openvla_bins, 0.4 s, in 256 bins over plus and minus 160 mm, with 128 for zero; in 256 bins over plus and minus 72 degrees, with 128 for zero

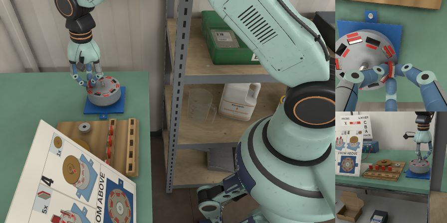R -254 -98 788, -9 71 69, -93 -31 20, 12, tips 0 -11 147, 9 7 148, -17 10 146. Base. Camera 584, 4 -69 -72

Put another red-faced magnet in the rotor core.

129 123 120 128 128 128 46 128 121 128 136 132 127 126 128 128 128 128 128
